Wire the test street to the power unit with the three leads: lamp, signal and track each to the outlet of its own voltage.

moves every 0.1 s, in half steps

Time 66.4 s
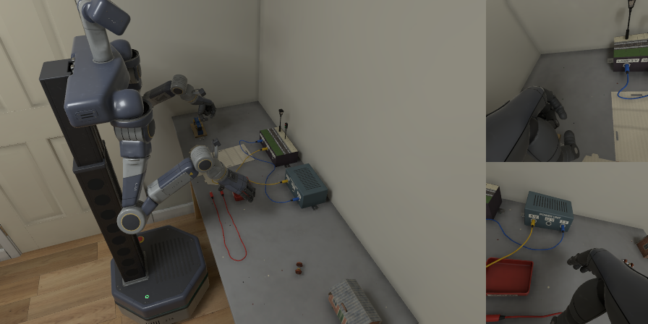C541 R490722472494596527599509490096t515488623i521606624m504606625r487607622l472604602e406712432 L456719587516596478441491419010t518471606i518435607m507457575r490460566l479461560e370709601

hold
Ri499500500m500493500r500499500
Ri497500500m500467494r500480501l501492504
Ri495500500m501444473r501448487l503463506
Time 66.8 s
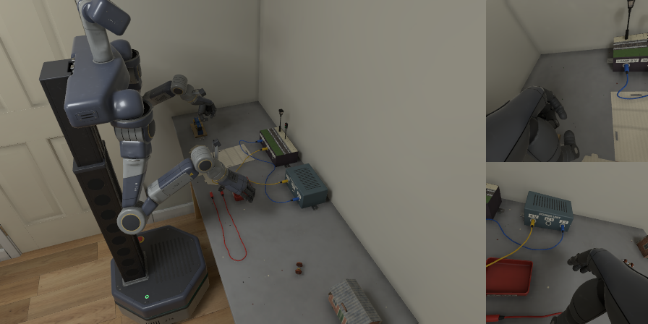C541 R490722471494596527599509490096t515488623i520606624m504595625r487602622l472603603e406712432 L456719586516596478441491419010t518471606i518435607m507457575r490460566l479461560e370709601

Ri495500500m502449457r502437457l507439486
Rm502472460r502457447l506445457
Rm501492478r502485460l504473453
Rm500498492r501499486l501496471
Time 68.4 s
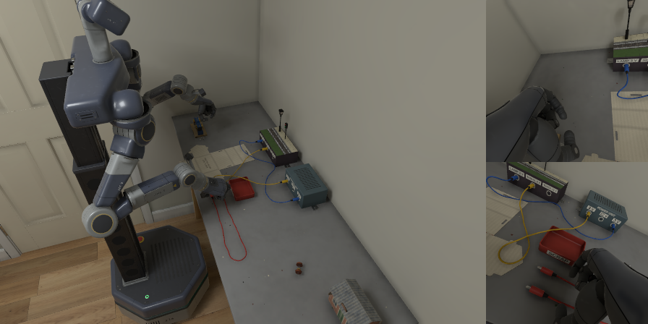C541 R467743486491597524596501529027t516516608i517571608m506543574r490540566l479539559e387695415 L456719586516596478441491419010t518471606i518435607m507457575r490460566l479461560e370709601

R485512504502498497500t501511498i500495500
Ri500499500
Rt500503498i501492497m500500499r500501498l500500499
Rt500498500i500497500m500500501r500501500l500499500
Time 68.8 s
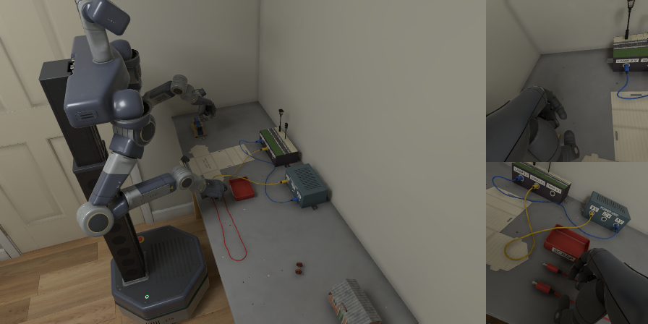C541 R466745487493597525596500529013t517526606i517566607m506543574r490540566l479539559e385693415 L456719586516596478441491419010t518471606i518435607m507457575r490460566l479461560e370709601

Rt500501500m500500501
Rt501503501r500500501l500500501
hold
R496514507t501507498i502493497m500500498r500500499l500501499
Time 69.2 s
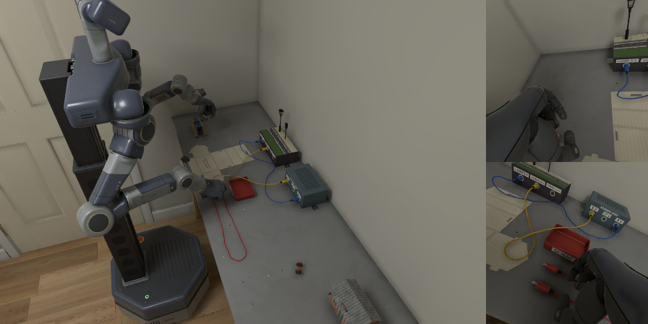C541 R466745487493597525596500529011t517528607i518564608m506543574r490540566l479539560e385693415 L456719586516596478441491419010t518471606i518435607m507457575r490460566l479461560e370709601

R491536518t500501500i500501500m500501500r500499500l501500500
R491542521i500501500r500499500l501500500
R494536513m500500501r500500501l500500501
R498526503
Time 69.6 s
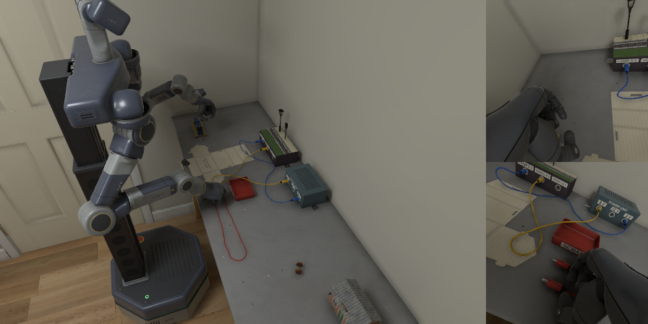C541 R465752490492597525596500530009t517530606i518564607m506544574r490540566l479539559e384696418 L456719586516596478441491419010t518471606i518435607m507457575r490460566l479461560e370709601

R498518499
R498510499
hold
hold
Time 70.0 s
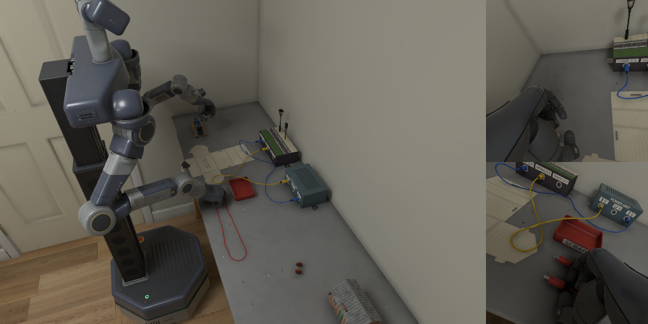C541 R464755490493597525596500529009t518530606i518564607m506543574r490540567l479539560e384696419 L456719586516596478441491419010t518471606i518435607m507457575r490460566l479461560e370709601

Rt500504501i500496501
hold
Ri500495500
Rt500503500i501495500
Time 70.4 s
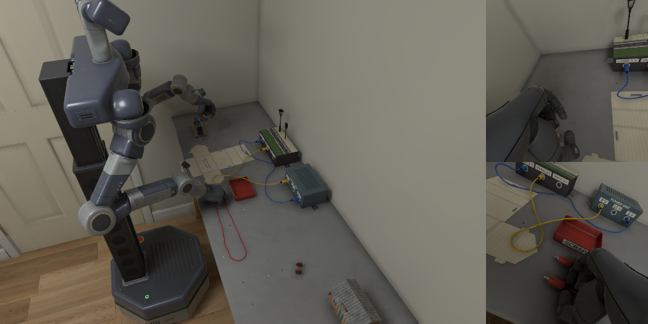C541 R464755490493597525596500529004t518533606i518560608m506543574r490540567l479539560e384696419 L456719586516596478441491419010t518471606i518435607m507457575r490460566l479461560e370709601

Ri501495500
Rt500502500i501495500
Rt499502500i500495500
Rt499503500i500495500
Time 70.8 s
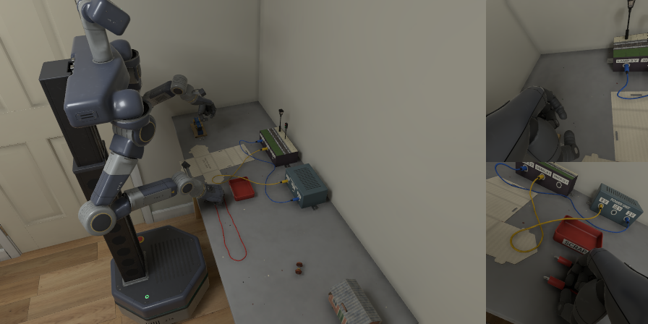C541 R465755491493597525596499529000t518535606i519554608m506543574r490540567l479539560e384696419 L456719586516596478441491419010t518471606i518435607m507457575r490460566l479461560e370709601

Rt500499500i499500500
Rt500500499i500499499r500500499l500500499
Rt501503498i501497497m500500497r500500497l500500497
Rt501505498i501495497l501500497
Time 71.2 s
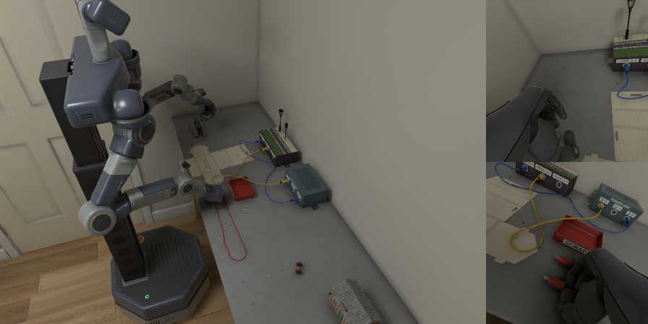C541 R465755491493597525596499529000t518535605i519554607m506543574r490540566l478539559e384696419 L456719586516596478441491419010t518471606i518435607m507457575r490460566l479461560e370709601

Rm500500497r500500497
Ri501495498m500500497r500500497l501501498
Rt500505499m500500497r500500497l501500498
Rm500500497r500500497l500500498
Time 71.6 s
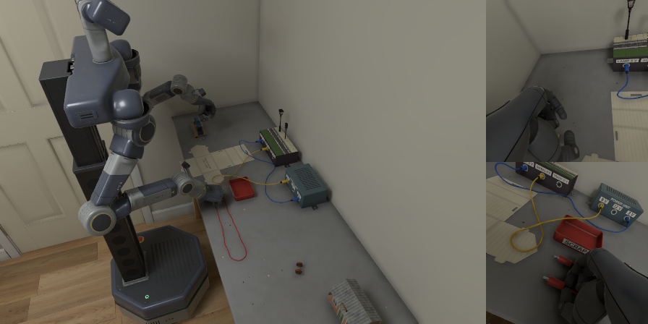C541 R465755490493597525596500529000t518536605i520553607m506543569r490540561l479540555e384696419 L456719586516596478441491419010t518471606i518435607m507457575r490460566l479461560e370709601

Rm500500497r500500497l500500498
Rt500507497i501494497m500500497l500500498
R498496499t500509496i501492496m500500497r500501497l500501498
R498488499m500500497l500501498
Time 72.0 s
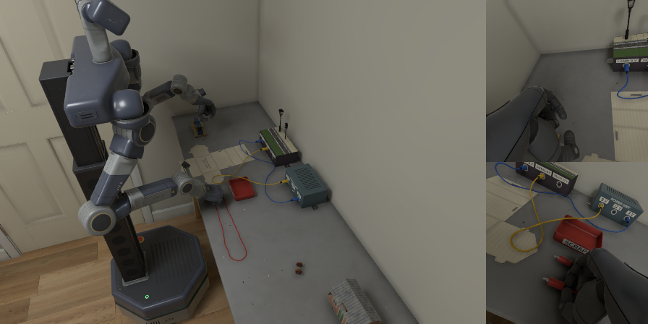C541 R464754490492597525596500529000t517537605i519553607m506544565r490540558l479540553e384696419 L456719586516596478441491419010t518471606i518435607m507457575r490460566l479461560e370710601

R498478499t501508496m500501498l500501498e506494492
R498470499501504498500t501505498i501495498m500501498r499501498
R502464497503520495500t501504499i501496499m500501499l500501499
R511458495507538493500i501496498r499501499
